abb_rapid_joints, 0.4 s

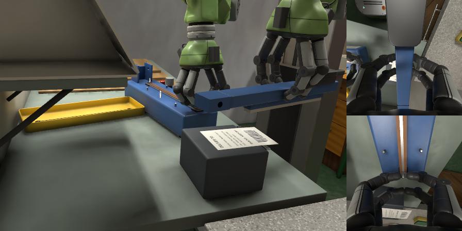R joints -40 44 6 51 149 116 3, 523 221 73, 0 17 -98, -100 0 0, 9, tips 18 -13 131, 18 12 131, -18 7 130, -18 -7 130. L joints 26 -7 82 39 118 151 1, 483 396 160, 0 0 -100, 1 100 0, 29, tips 19 22 146, 18 -23 146, -18 -23 146, -18 22 146. Torso joints 821. Base. Camera 926 731 292, -50 -79 -35, -85 52 5
T_ROB_R: MoveAbsJ [-40.3,44.5,5.7,51.3,148.7,116.2,2.8], vmax, fine, tool0;
T_ROB_R: g_MoveTo 9.1;
T_ROB_R: Set_thumb [18.4,-13.2,130.8];
T_ROB_R: Set_index [18.4,11.9,130.9];
T_ROB_R: Set_middle [-18.4,6.7,130.2];
T_ROB_R: Set_ring [-18.4,-6.8,130.2];
T_ROB_L: MoveAbsJ [26.2,-7.0,82.1,39.0,117.5,150.9,0.9], vmax, fine, tool0;
T_ROB_L: g_MoveTo 28.9;
T_ROB_L: Set_thumb [19.1,22.2,145.8];
T_ROB_L: Set_index [18.4,-22.6,145.6];
T_ROB_L: Set_middle [-18.4,-22.5,145.6];
T_ROB_L: Set_ring [-18.4,22.4,145.9];
Set_torso [821.0];
Set_base [0.0,0.0,0.0];

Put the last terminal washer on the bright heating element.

T_ROB_R: MoveAbsJ [-40.3,44.5,5.6,51.2,148.9,115.9,3.0], vmax, fine, tool0;
T_ROB_R: g_MoveTo 20.3;
T_ROB_R: Set_thumb [18.4,-17.6,130.8];
T_ROB_R: Set_index [18.4,18.0,130.9];
T_ROB_R: Set_middle [-18.4,16.4,130.2];
T_ROB_R: Set_ring [-18.4,-16.5,130.2];
T_ROB_L: MoveAbsJ [26.2,-7.0,82.3,38.9,117.4,151.0,0.8], vmax, fine, tool0;
T_ROB_L: g_MoveTo 14.2;
T_ROB_L: Set_thumb [19.2,-10.7,128.8];
T_ROB_L: Set_index [17.4,23.5,117.6];
T_ROB_L: Set_middle [-19.4,23.4,117.6];
T_ROB_L: Set_ring [-19.4,-23.8,117.8];
